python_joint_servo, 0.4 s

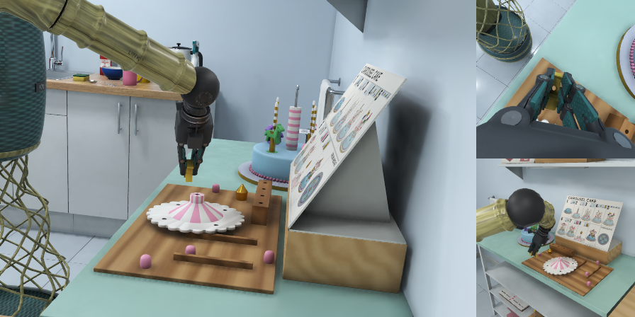R joints 124 54 40 105 -43 -57 -83, 688 -264 923, -13 48 -87, 96 28 1, 16. Torso joints 610. Base. Camera 852 -1409 1244, -4 97 -25, 100 6 8
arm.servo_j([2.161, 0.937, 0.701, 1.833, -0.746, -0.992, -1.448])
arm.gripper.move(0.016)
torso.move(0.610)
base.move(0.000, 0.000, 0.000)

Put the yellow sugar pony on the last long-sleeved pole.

arm.servo_j([2.178, 0.938, 0.703, 1.833, -0.738, -1.009, -1.444])
arm.gripper.move(0.000)
